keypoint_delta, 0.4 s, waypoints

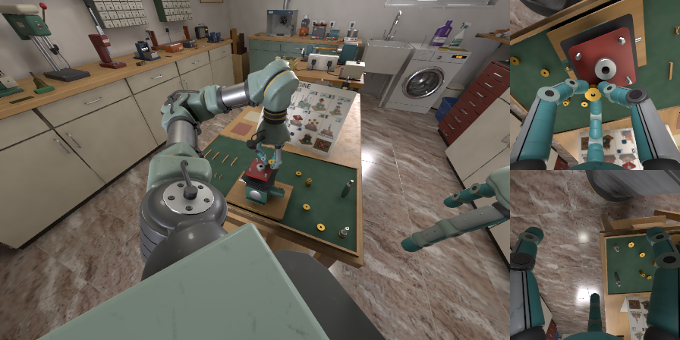R 309 249 101, 0 100 0, -52 0 85, 142, tips 0 -82 147, 71 41 147, -71 41 147. L 51 371 413, 0 100 0, -98 0 22, 18, tips 0 13 147, 16 -10 146, -17 -8 146. Base. Head 59 45. Camera 542, 0 70 71, 100 0 0

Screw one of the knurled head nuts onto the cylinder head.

R501500500499501501499501501 L502500501530501513471500484t500486493i487508493m514507493 B500500500
